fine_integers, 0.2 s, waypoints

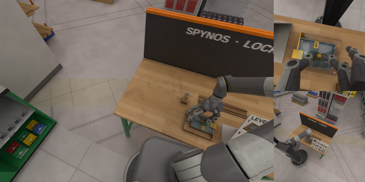R 411 -146 927, -38 1 -93, -3 100 3, 13, tips 0 -20 176, 30 94 176, 0 16 178, -30 94 176. Base. Head 17 58. Camera 7 177 1735, 51 16 -84, 29 -96 0
41079,-14615,92702,523,-27522,-258,1317,0,-2011,17560,3034,9392,17643,0,1635,17771,-3034,9440,17616,0,0,0,2970,10039

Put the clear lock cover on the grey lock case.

41086,-14597,92726,523,-27545,-261,2531,0,-2770,17561,3034,9834,17446,0,2432,17781,-3034,9883,17420,0,-1,0,2969,10034
